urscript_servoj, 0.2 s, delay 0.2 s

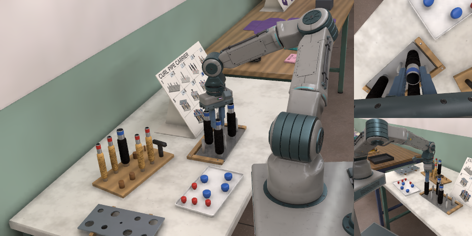R joints -67 -61 -106 112 -67 66 47, 279 -414 145, 0 0 -100, 84 55 0, 24. Torso joints 572. Base. Camera 194 993 906, 14 -88 -46, -99 -11 -10
servoj([-1.1718, -1.0720, -1.8437, 1.9599, -1.1747, 1.1581, 0.8254])
rq_move(200)
set_torso([0.572])
set_base([0.000, 0.000, 0.0000])

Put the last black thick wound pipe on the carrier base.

rq_move(172)
set_base([0.000, 0.000, 0.0001])
